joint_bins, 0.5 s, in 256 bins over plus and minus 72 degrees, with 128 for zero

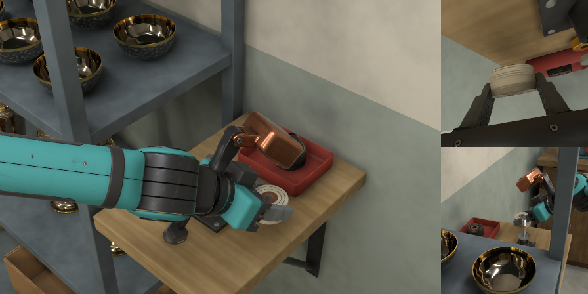R joints 29 -6 120 49 21 -59, 676 -271 60, 79 -13 -60, 16 99 0, 56. Camera 161 -681 708, 54 54 -64, 70 -71 -1

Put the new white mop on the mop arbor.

117 117 122 78 132 189 107
